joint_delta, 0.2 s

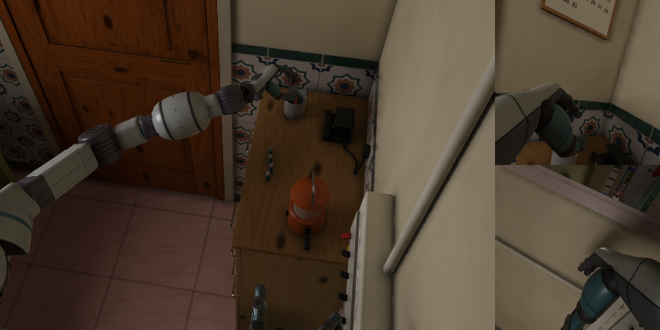R joints 85 18 0 112 37 -69 96, 778 -184 647, 49 86 17, 86 -51 9, 119, tips 21 -14 152, 30 130 154, 6 130 155. L joints 73 53 -25 67 11 -42 93, 958 744 192, 81 0 -59, -26 -90 -35, 42, tips 21 -27 153, 30 -89 155, 6 -90 154. Torso joints 473. Camera 638 -524 1618, 8 56 -83, 99 -11 1

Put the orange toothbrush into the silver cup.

R499500500500499500500500 L486534499547526476508519t500512500i500489500m500489500
